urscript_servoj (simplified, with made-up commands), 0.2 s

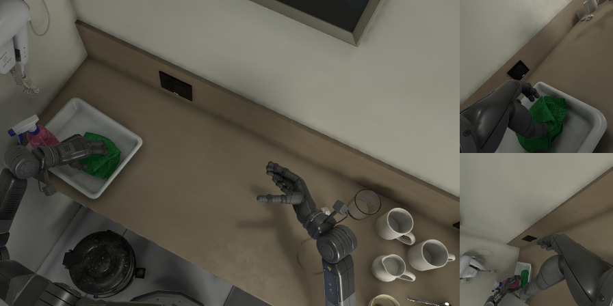R joints 70 39 -27 102 -87 63 -89, 541 -78 283, -14 99 -4, 92 12 -38, 96, tips 15 -12 123, 21 106 124, 4 106 125, -13 107 122, -28 104 102. L joints 1 60 35 111 91 -72 -23, 442 424 68, 26 -16 -95, -82 47 -31, 58, tips 15 -10 124, 23 -83 125, 6 -83 125, -10 -40 66, -21 -39 60. Torso joints 188. Camera 168 -90 1258, 38 12 -92, 45 -89 6
right: servoj([1.2236, 0.6723, -0.4771, 1.7830, -1.5247, 1.0919, -1.5589])
right: rq_move(0)
right: set_thumb([0.015, -0.012, 0.123])
right: set_index([0.021, 0.106, 0.124])
right: set_middle([0.004, 0.106, 0.125])
right: set_ring([-0.013, 0.107, 0.122])
right: set_little([-0.028, 0.104, 0.102])
left: servoj([0.0237, 1.0493, 0.6104, 1.9409, 1.5834, -1.2572, -0.4072])
left: rq_move(102)
left: set_thumb([0.015, -0.010, 0.124])
left: set_index([0.023, -0.083, 0.125])
left: set_middle([0.006, -0.083, 0.125])
left: set_ring([-0.010, -0.040, 0.066])
left: set_little([-0.021, -0.039, 0.060])
set_torso([0.188])

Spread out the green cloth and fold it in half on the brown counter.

left: servoj([0.0137, 1.0213, 0.5803, 1.9363, 1.5588, -1.2284, -0.4332])
left: rq_move(123)
left: set_thumb([0.015, -0.015, 0.124])
left: set_index([0.023, -0.078, 0.125])
left: set_middle([0.007, -0.078, 0.125])
